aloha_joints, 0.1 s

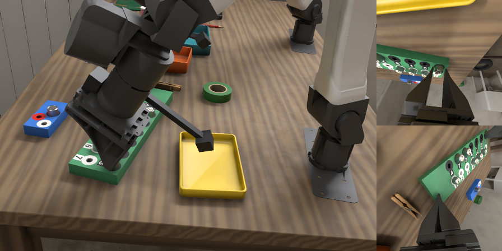R joints 45 48 69 26 75 72, 415 173 30, 22 59 -78, 30 72 63, 0. L joints -25 9 117 28 75 -27, 402 433 35, 49 -5 -87, 10 99 0, 26. Camera 245 871 407, 10 -83 -55, -98 -17 8
[-0.437, 0.156, 2.042, 0.489, 1.313, -0.478, 0.34, 0.783, 0.840, 1.210, 0.457, 1.307, 1.253, 0.00]

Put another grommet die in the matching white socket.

[-0.432, 0.156, 2.043, 0.486, 1.318, -0.477, 0.18, 0.783, 0.840, 1.210, 0.457, 1.307, 1.253, 0.00]
